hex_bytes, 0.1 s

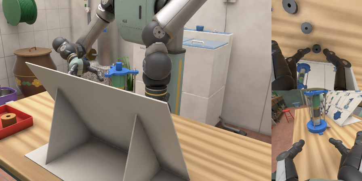R -178 346 1019, 57 34 -74, -79 0 -61, 70, tips 0 -44 145, 23 103 129, 0 43 146, -23 102 129. L 60 410 657, 0 100 0, 85 0 -53, 36, tips 0 27 145, 23 -102 129, 0 -26 147, -23 -102 129. Camera 438, 1 35 94, 100 -2 0

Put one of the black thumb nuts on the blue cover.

80080080080080080071B8008008008008008008008008008008008007FC80382B800800800CC88007E6800800800800800815800800800800
